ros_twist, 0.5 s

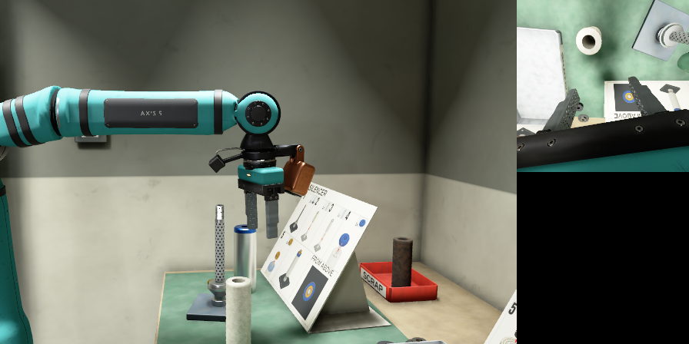R 552 -62 1056, 5 2 -100, -30 95 0, 74. Camera 396 -983 1268, 16 98 -11, 99 -16 1

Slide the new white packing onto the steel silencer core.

twist: {linear: {x: -0.071, y: -0.036, z: -0.113}, angular: {x: -0.03, y: 0.06, z: 0.03}}
gripper: {position: 0.074}
